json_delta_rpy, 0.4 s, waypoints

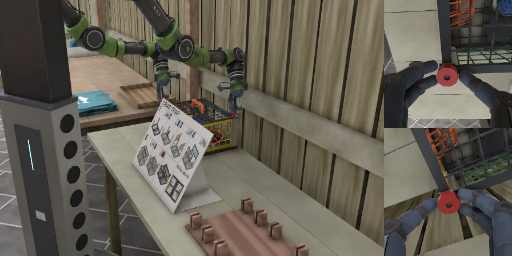R 575 -413 951, 3 3 -100, 76 65 4, 29, tips 0 -24 145, 12 22 146, -12 22 146. L 554 -55 952, 2 2 -100, -67 -74 -3, 28, tips 0 24 145, 12 -22 147, -12 -21 147. Base. Camera -1006 -1081 1582, 81 45 -38, 49 -87 0

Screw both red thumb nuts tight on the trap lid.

{"right": {"position": {"x": -1.0, "y": 0.1, "z": 1.6}, "rotation": {"roll": -0.4, "pitch": 0.3, "yaw": 59.6}, "grip": 0.25, "thumb": {"thumb_x": 0.0, "thumb_y": -1.0, "thumb_z": 0.0}, "index": {"index_x": 0.0, "index_y": 2.0, "index_z": 0.0}, "middle": {"middle_x": 0.0, "middle_y": 2.0, "middle_z": 0.0}}, "left": {"position": {"x": -0.5, "y": 1.7, "z": 0.1}, "rotation": {"roll": 0.3, "pitch": 0.0, "yaw": 49.9}, "grip": 0.25, "thumb": {"thumb_x": 0.0, "thumb_y": 0.6, "thumb_z": 1.0}, "index": {"index_x": 0.0, "index_y": -2.0, "index_z": 0.0}, "middle": {"middle_x": 0.0, "middle_y": -4.0, "middle_z": 0.0}}, "base": {"forward": 0.1, "left": 0.0, "turn_left": 0.0}}
